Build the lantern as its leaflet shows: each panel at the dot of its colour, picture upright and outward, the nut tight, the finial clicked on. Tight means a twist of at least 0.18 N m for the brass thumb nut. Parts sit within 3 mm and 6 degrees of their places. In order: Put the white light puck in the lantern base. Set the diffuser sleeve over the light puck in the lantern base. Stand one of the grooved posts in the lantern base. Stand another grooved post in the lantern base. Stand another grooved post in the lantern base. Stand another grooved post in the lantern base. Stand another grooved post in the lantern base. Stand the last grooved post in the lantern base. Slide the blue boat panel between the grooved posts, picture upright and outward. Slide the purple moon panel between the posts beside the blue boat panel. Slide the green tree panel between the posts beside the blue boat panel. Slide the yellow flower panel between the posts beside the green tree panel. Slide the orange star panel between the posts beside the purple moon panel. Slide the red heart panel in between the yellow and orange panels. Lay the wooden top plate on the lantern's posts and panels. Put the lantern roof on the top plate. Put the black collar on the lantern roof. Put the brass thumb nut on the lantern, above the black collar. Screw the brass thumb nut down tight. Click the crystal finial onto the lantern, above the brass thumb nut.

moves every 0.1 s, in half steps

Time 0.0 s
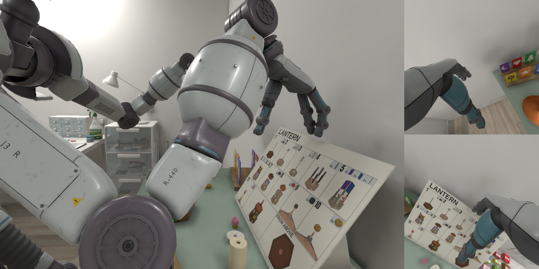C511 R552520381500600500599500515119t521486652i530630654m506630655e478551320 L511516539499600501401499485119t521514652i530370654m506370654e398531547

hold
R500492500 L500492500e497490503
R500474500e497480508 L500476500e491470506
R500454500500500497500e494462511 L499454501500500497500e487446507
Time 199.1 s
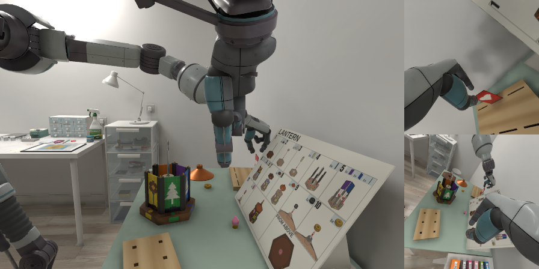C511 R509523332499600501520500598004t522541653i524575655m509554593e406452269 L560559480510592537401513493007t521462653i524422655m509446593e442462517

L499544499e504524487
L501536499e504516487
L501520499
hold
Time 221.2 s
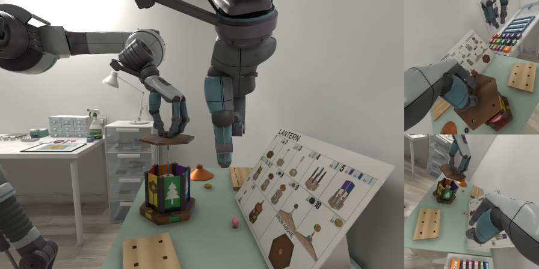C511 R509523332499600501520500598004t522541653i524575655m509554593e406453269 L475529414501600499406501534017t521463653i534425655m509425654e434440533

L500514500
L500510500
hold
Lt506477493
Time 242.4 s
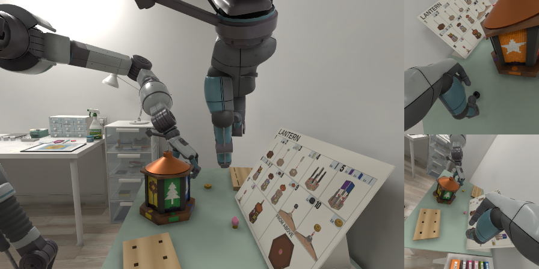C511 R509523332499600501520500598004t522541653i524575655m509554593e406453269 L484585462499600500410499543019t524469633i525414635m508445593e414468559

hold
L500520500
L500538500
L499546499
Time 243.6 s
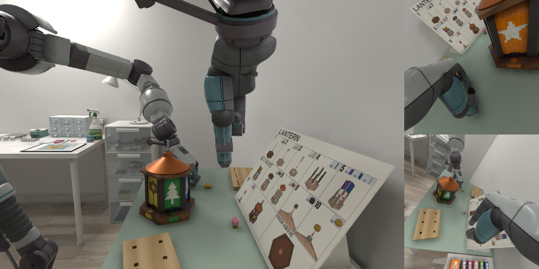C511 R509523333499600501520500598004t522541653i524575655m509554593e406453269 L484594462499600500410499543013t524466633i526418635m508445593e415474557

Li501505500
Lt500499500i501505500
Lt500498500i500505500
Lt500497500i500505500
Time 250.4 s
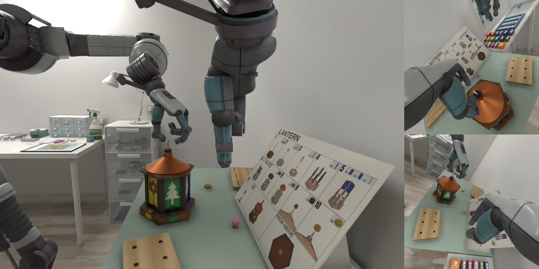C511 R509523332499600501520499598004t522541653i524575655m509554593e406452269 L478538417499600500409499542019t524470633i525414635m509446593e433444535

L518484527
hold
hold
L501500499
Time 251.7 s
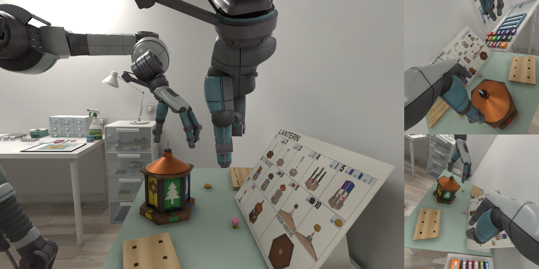C511 R509523332499600501520500598004t522541653i524575655m509554593e406453269 L479537419499600500409499542110t524508653i532374655m508382655e432441537

Lt498505498i502496499m501488499
hold
Lt499502499m500495500
L503502503t500494501i500504501m500505500
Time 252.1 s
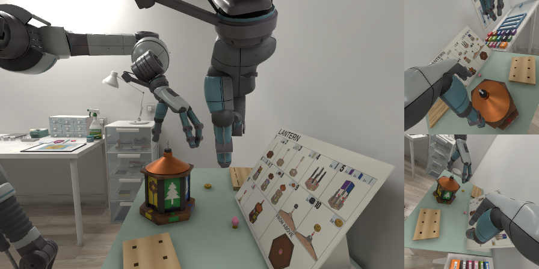C511 R509523333499600501520500598004t522541653i524575655m509554593e406453269 L479537419499600499409499542119t522513652i534370654m509370654e432441537

L508508511t500489502i500508501m500509500
L513514518t500487501i500510500m500512500
L515516521t500488500i500510499m500511500
L515518521t500489500i500510500m500511500
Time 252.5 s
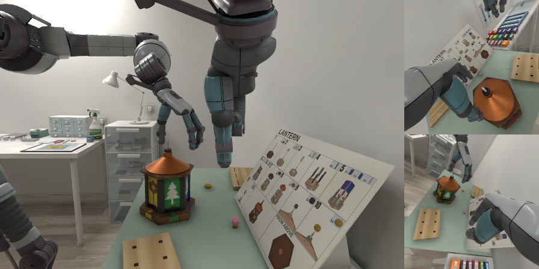C511 R509523332499600501520500598004t522541653i524575655m509554593e406453269 L481539422499600500409499542099t522501653i534381655m509381654e431443539

L518520527t500490500i500510500m500511500
L521524530501500499500t500489500i500510500m500511500
L524524533t500489500i500510500m500510500
L524526533t500489500i500510500m500510500e491508514
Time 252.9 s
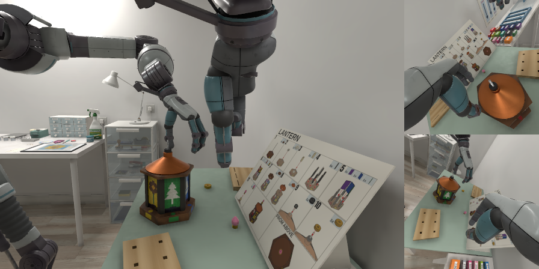C511 R509523332499600501520500598004t522541653i524575655m509554593e406453269 L485543427499600500410499543072t522487653i533394654m509396654e429446542

L524528533t500490500i500511500m500511500e493508513
L522528531t500491500i500511500m500511500e493512513
L522530531t500493500i500505500m500505500e491516514
L524530533t500499500i500504500m500504500e491514511
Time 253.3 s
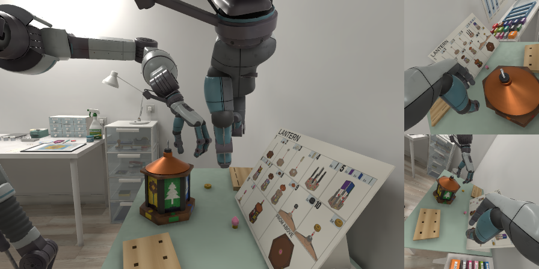C511 R509523332499600501520500598004t522541653i524575655m509554593e406453269 L491550435499600500410499543045t522474653i533408654m509410654e427448544

L522532531t500498500i500504500
L522532531t500499500i500502500
L521534530t500501500
L521534530t499500500i501500500
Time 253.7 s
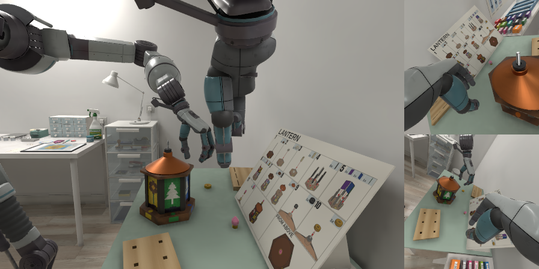C511 R509523333499600501520500598004t522541653i524575655m509554593e406453269 L495557441499600500409499543041t522473653i533411654m509412654e426452546

L520534528t500496500i500502500m500502500
L521534530t499500500i500499500m501500500e499512504
L520536528t500499500i500501500
L521534527t500501500m500499500
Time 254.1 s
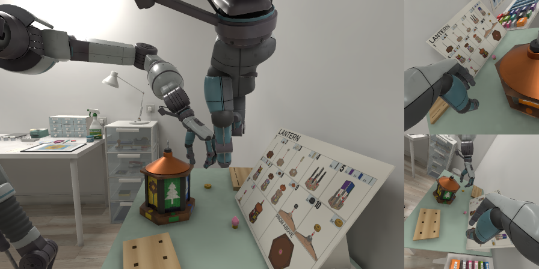C511 R509523333499600501520500598004t522541653i524575655m509554593e406453269 L499563447499600500410499543040t521472653i534411654m509412654e426455547

L521532527i500501500
L520534528
L518534527
L517534526500502500500
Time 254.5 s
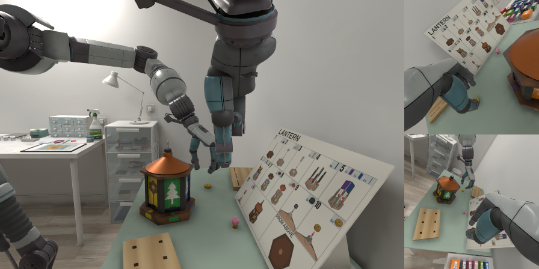C511 R509523333499600501520500598004t522541653i524575655m509554593e406453269 L504571453499600500410499543040t521472653i534412654m509412654e425459547

L517532523e500512497
L514530517e501512496
L508526511e500514497
L503526506e501518499
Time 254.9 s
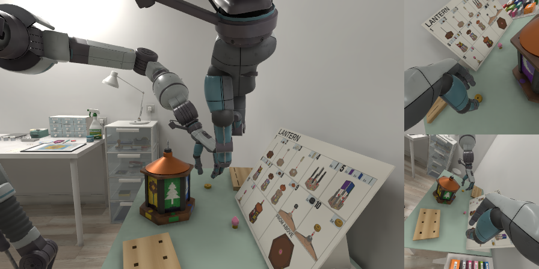C511 R509524332499600501520500598004t522541653i524575655m509554593e406453269 L507578457499600500410499543040t521472653i534412654m509412654e426461546

L503522503e501516499
L503518503e501512499
Le499506499
hold
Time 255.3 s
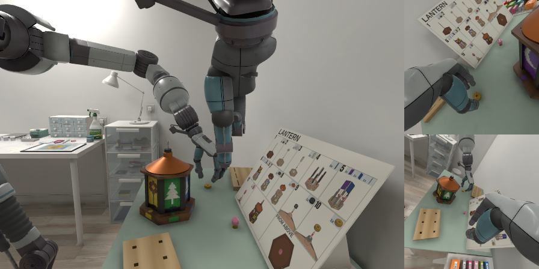C511 R509523332499600501520500598004t522541653i524575655m509554593e406453269 L507581458499600500410499543040t521472653i534412654m509412654e426464546

L500500500
hold
hold
hold
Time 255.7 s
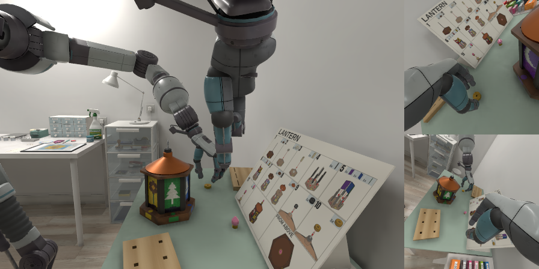C511 R509523332499600501520500598004t522541653i524575655m509554593e406452269 L507581458499600500410499543040t521472653i534412654m509412654e426464546

L501498499
hold
hold
hold
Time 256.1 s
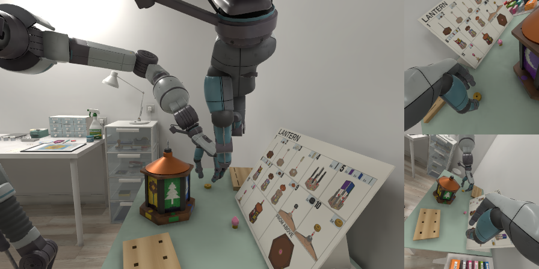C511 R509523332499600501520500598004t522541653i524575655m509554593e406452269 L507581457499600500410499543040t521472653i534412654m509412654e426464546

L500520500
L500538500
L500546500499500499500e503534494
L503534500
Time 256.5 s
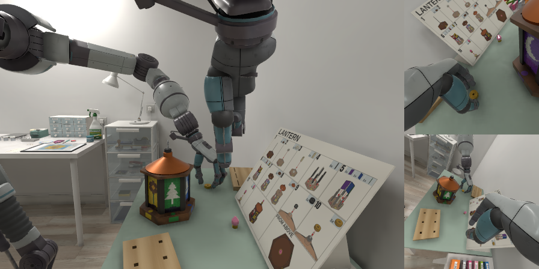C511 R509524333499600501520500598004t522541653i524575655m509554593e406453269 L507588457499600500410499543040t521472653i534412654m509412654e426468545

L500522500
hold
hold
Lt500498500i500501500m500502500
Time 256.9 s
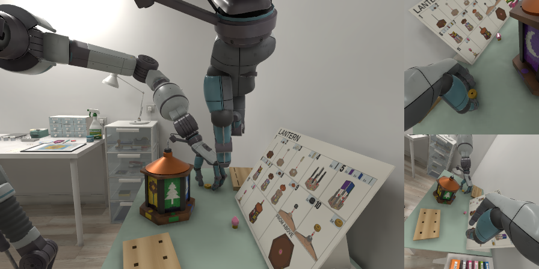C511 R509523332499600501520500598004t522541653i524575655m509554593e406453269 L507589457499600500410500543040t521472653i534412654m509412654e426470544

Lt500495500i500505500m500505500
hold
Lt501495500i500505500m500505500
Lt500495500i500505500m500505500
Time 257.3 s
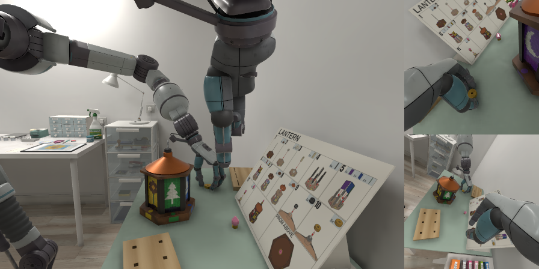C511 R509523333499600501520500598004t522541653i524575655m509554593e406453269 L507589457499600500410499543031t521469653i534418655m509418654e426470544

Lt500495500i500505500m500505500
Lt500494500i500505500m500505500
Lt500494500i500505500m500505500
Lt501493500i500505500m500505500
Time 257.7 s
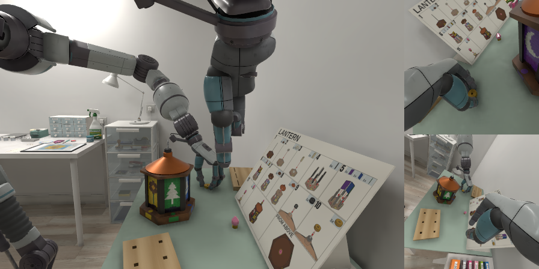C511 R509523332499600501520500598004t522541653i524575655m509554593e406453269 L507589457499600500410499543023t521467654i534424655m509423655e427470544

Lt501498499i500503500m500499500
Lt501491498i499502499m500502499
Lt501486496i499504498m500505497
Lt502482496i499506498m499507497
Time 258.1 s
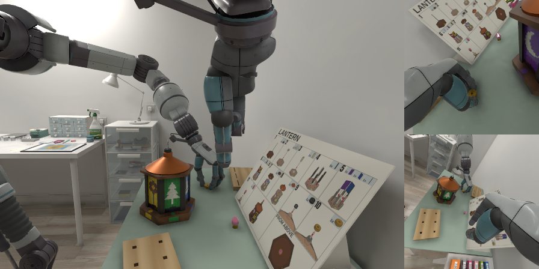C511 R509523333499600501520500598004t522541653i524575655m509554593e406453269 L507589457499600500410499543020t521465653i534424654m509424654e427470544

hold
hold
L497480497i498507498m500507497
L493452490t501485496
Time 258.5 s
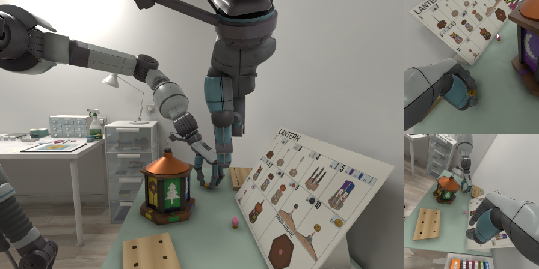C511 R509524332499600501520500598004t522541653i524575655m509554593e406453269 L507587457499600500410499543019t521464653i534424655m509423654e426469545

L485426476e496456510
L472418463e500450506
L466414454e500450503
L464416452e501452501
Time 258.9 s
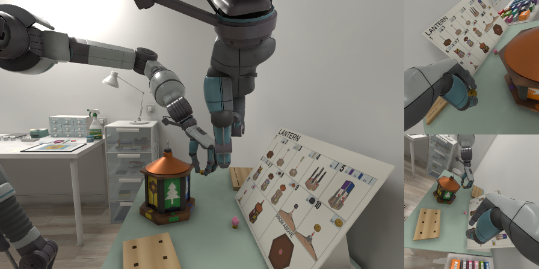C511 R509523332499600501520500598004t522541653i524575655m509554593e406453269 L501570449500600499410500543019t521464653i533424655m509423654e425460547

L466410452e501450499
L462414450e503452497
L462414447e506452492
L459418444e509452486
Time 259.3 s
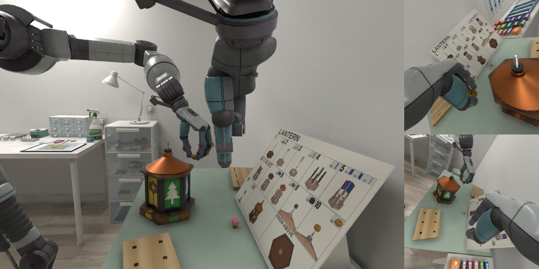C511 R509523333499600501520500598004t522541653i524575655m509554593e406453269 L495554440500600499410500543019t521464653i533424655m509423654e426451547

L458422440e510456482
L455426437e513458476
L454430436e514460472
L454432436e516460468
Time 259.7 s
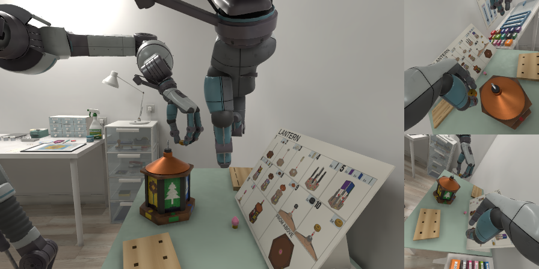C511 R509523332499600501520500598004t522541653i524575655m509554593e406453269 L485538427500600499410500543019t521464653i533424655m509423654e428442542

L452434435e517460466
L455444437e520468461
L465474453e517484469
L479498470e513498479
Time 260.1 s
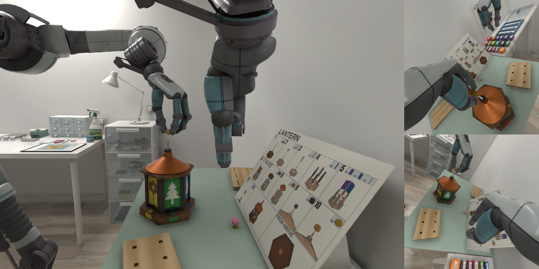C511 R509523332499600501520499598004t522541653i524575655m509554593e406453269 L476527414500600500410500543019t521464653i533424655m509423654e431436535

L490510487e509506489
L497506497499500501500e503504497
hold
hold
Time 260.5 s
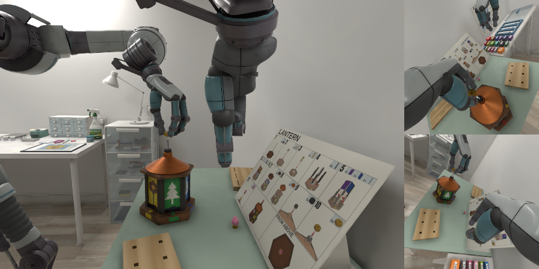C511 R509523333499600501520500598004t522541653i524575655m509554593e406453269 L475528414499600499410500543019t521464653i533424655m509423654e433436534

hold
hold
L500502500
L500504500
hold
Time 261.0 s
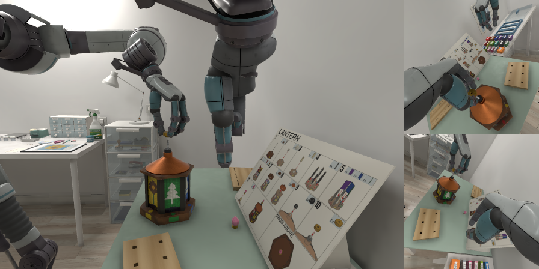C511 R509523332499600501520500598004t522541653i524575655m509554593e406453269 L475529413499600499410500543019t521464653i533424655m509423654e433437534

hold
hold
L500506500499500501500
L500512500497498500500
L500514503497498500500
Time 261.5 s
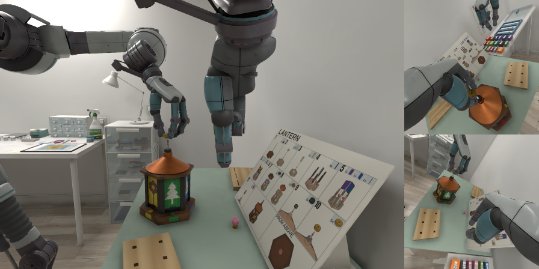C511 R509523332499600501520500598004t522541653i524575655m509554593e406453269 L475530413499600498410500543019t521464653i533424655m509423654e433438534

L501510501
L500512500
L499514499
L500510500
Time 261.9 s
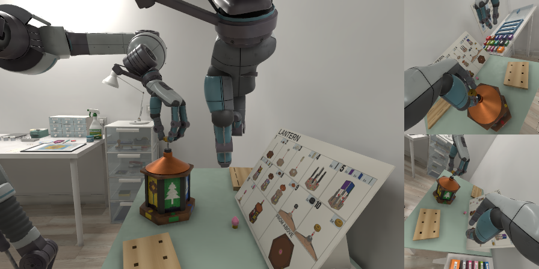C511 R509523333499600501520500598004t522541653i524575655m509554593e406453269 L475533414499600498409500542019t521464653i533424655m509423654e433440535

hold
L500500500
Lt500486496
L500502500
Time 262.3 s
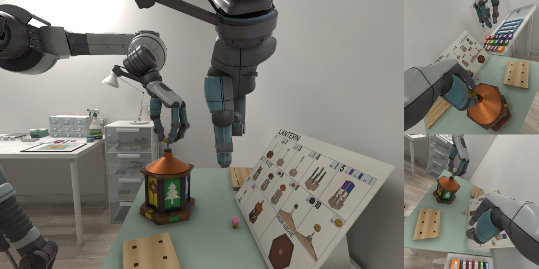C511 R509523333499600501520500598004t522541653i524575655m509554593e406453269 L475533414499600498409500542019t521464653i533424655m509423654e433441535

L500510500503500500500
L500520500504500499500
L499522499504500499500e507506487
L500518500e506504492
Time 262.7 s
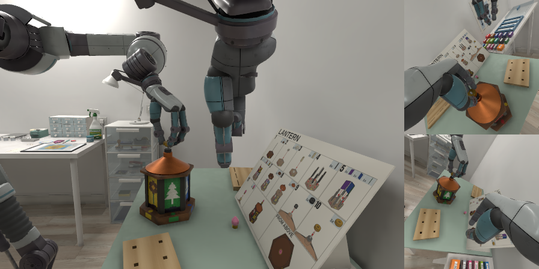C511 R509524332499600501520500598004t522541653i524575655m509554593e406453269 L475536414500600500409500542019t520464653i533424655m509423654e434442533

L500508500
hold
hold
hold
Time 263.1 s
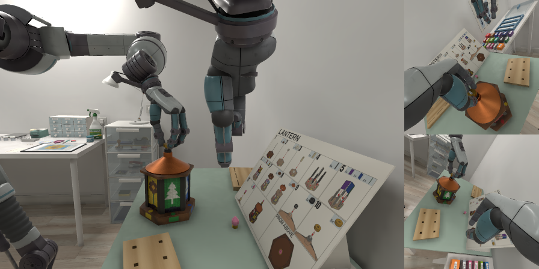C511 R509523332499600501520500598004t522541653i524575655m509554593e406453269 L475537413500600500409500542019t520464653i533424655m509423654e434442533

R489512511504504499500i500497500 L499502501500532500500
R476522521509506497500i500498499 L497502503501566499500e481468521
R471526525510506499500t500504499i501494498m500500499 L499502504500574500500
R474520522510506499500t500501500i500499500m499500500 L500502503500558500500t502486497
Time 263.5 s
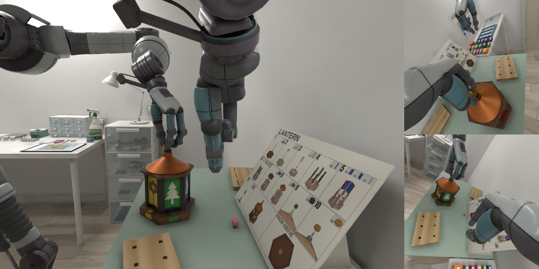C511 R506527336500600505523495597001t522542653i524572654m509554593e403455267 L475537414501600501430500571019t520463653i533424655m509423654e432437535

R477522520509506497500t500501500 L500502503499544501500e497444483
R480520520509506497500t500505499i500496499m500500498 L500502503500540503500
R477520520509506497500t500499500i500501500m501500500 L500502503501538501500e503440466
R476524518510506499500t500499500i500501500 L500502503500538500500e502478487
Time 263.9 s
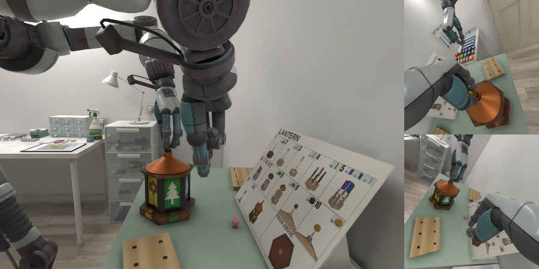C511 R502530340502599510527490596000t522545652i525570654m508554592e398457264 L475537414500600500452500588019t520463653i533424655m509423654e432425531

R477520522510506499500t500503499i500497499m500500499 L501502501500540500500e501538516
R476522524509506497500t501509498i502490497m500499496 L501502501499542501500e501592538
R476524527510506496500t501512497i502488496 L501502504500544503500e500614540
R474524525510506496500m500500496 L500502503501544501500e501610527
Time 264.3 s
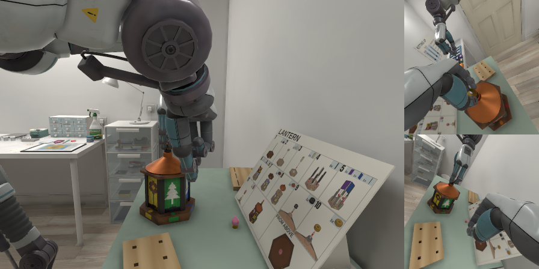C511 R496536346504599517532483593000t522549651i525565653m509553589e394459262 L475537414500600500483500598019t521463653i533424655m509423654e432439536

R474522522510506496500t499495502i498507502m500501504 L501500501500546500500i499508497
R463534528513508496500 L501502501500556500500e510570490
R457538539517510494500i499506502 L501502501501570501500
R449546545518512493500 L501502501501582501500e530554448
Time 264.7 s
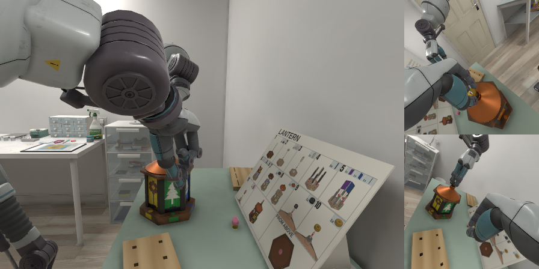C511 R489542353509596525537474589000t521545653i524572655m509554593e388462259 L475537414501600500523500597019t521463654i534424654m509423654e434455534

R442556552520514492500 L503502500501596501500e540542427
R439558555521514490500e465528487 L501502499501600501500
R449548545517512492500e476524493 L501502499501584501500
R462536535514510492500e482522496 L501500499503566500500
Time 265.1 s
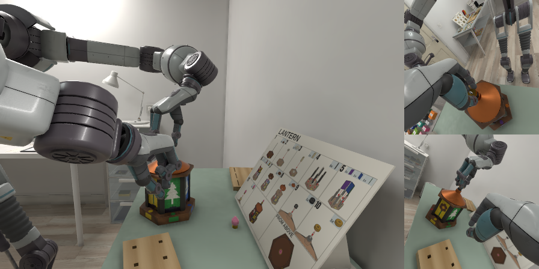C511 R478552364517592535543461581000t521544653i524572655m509554593e382467257 L475537414501600499577501563019t521463654i534424654m509423654e441462520

R466532531513508493500 L500502500503556500500
R467530529511508494500 L501502499504552501500
R473524524510506496500 L501500499504542501500
R480518520507504496500 L501500499503534500500e513492465
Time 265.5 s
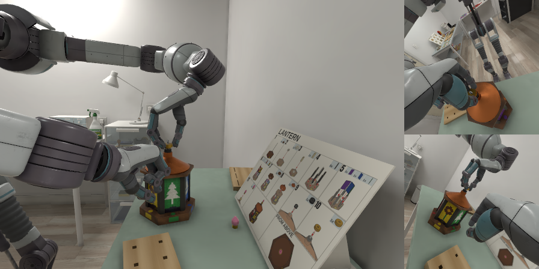C511 R472558369523589540546454576000t521544653i524572655m509554593e378474257 L475537414500600499594500534019t521463654i534424654m509423654e445463509

R484514515506504497500 L500500500501528499500
R484514515506504497500 L500500500501526499500
R484514515506504497500 L501500499501526501500e507484470
R484516513506504497500 L500502497501526501500
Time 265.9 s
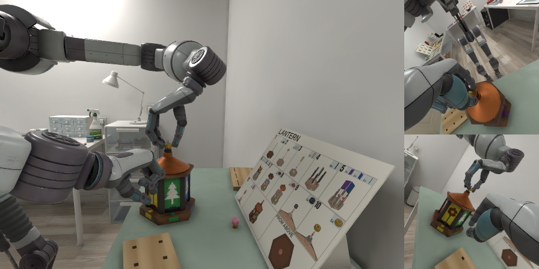C511 R469561373526586543547450573000t521544653i524572655m509554593e375480257 L475537414500600499599500512019t521463654i534424654m509423654e447461504

R484514513506504497500 L500500497501526499500e506484472
R483518514506506497500 L500502500501526499500
R483514517506506494500 L500500500500528500500
R480520517506506494500 L500502500501532501500
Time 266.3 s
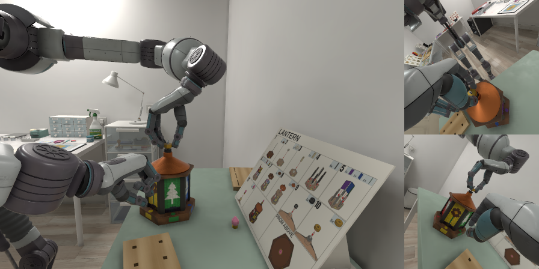C511 R465564376529584545548446569000t521544653i524572655m509554593e369489257 L475537414500600499600500493019t521464654i534424654m509423654e447459499

R480518517506506494500 L500500497503534500500e507490470
R480520517507506496500 L500500497501532499500
R481518515507504496500 L499500499501532499500
R481518518507504496500 L500500500500534500500
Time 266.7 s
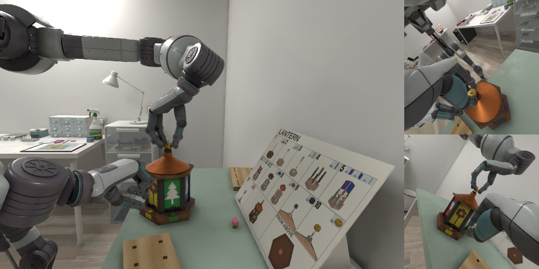C511 R461568380534581548548441565000t521544653i524572655m509554593e361500259 L475537414500600500595500470019t521464654i534424654m509423654e449458495

R481522521506506494500 L499500499501530501500e504490479
R474534531507508493500 L499500499503518500500
R469544539510510493500
R480546539509508494500
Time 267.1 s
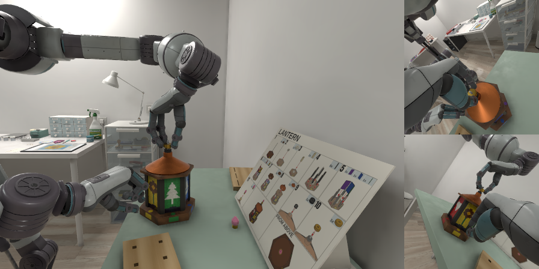C511 R457574387539577551549436559000t521544653i524572655m509554593e349517266 L475537414500600500590500456019t521464654i534424654m509424654e449456492

R501540535504506496500e471574548
R511526523e494542531
Re500516511
Lt499488496i499507498m500505498
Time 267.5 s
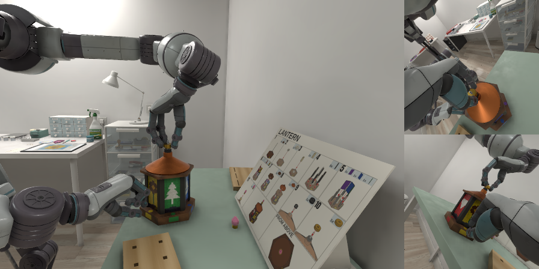C511 R457580392542575551549434557000t521544653i524572655m509554593e346527272 L475537414500600501590500457019t521464654i534425654m509424654e449456491

hold
Lt499486496
Li498507498m500506498
Lt500491498i499504499m500504499
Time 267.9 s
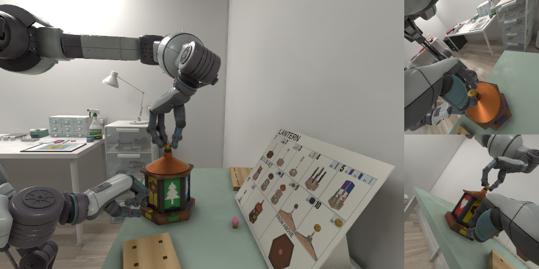C511 R457580392542575551549434557000t521544653i524572655m509554593e346527272 L475537414500600501590500457019t521464653i534425654m509424654e449456491

Lt500499500i500501500m500501500
Lt500501500i500499500m500500499
Lm500499500
Lt500501500i500499500
Li500499500m500499500
Lt500504500i500496500m500496500
Lm500495500
Lt500502500i500497500
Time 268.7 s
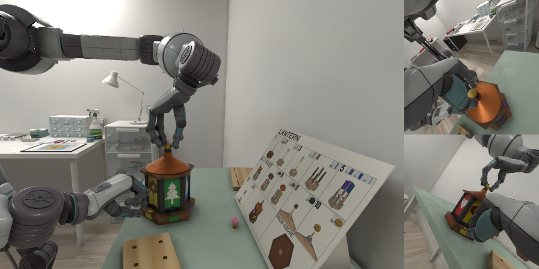C511 R457580392542575551549434557000t521544653i524572655m509554593e346527272 L475537414500600501590500457029t521469654i534420654m509419654e449456491

Lt500499500i500497500
R504504504 L500502500497484500500
R510512513 L500504500497446500500i499499500e493512535
R515518521 L500504503500412500500t500499500
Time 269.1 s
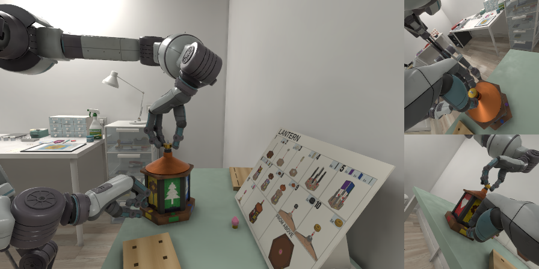C511 R458581392542575551549434557000t521544653i524572655m509554593e347528273 L475538413500600500596500472031t521468654i534417654m509417654e449457494

R518522521e513524521 L501502504500396500500e481516580
R511524514e505524520 L499506504497394500500e475512595
R504522507e496522518 L500500503496394501500
R501518501e493516513 L499498501496394501500
